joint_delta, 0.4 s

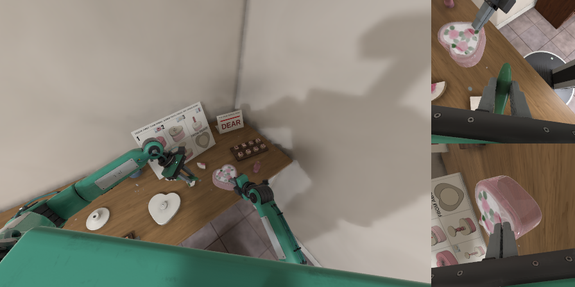R joints -3 8 -24 107 21 -52 -110, 522 -29 71, 58 52 -63, -47 -42 -78, 2. L joints 23 47 -39 115 -99 76 -54, 456 163 180, -7 -61 -79, -99 13 -1, 21. Torso joints 810. Base. Camera 132 11 780, 67 8 -74, 12 -99 0

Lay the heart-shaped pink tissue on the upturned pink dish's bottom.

R506497499501497493504513 L500500500500500500500479 B500500500
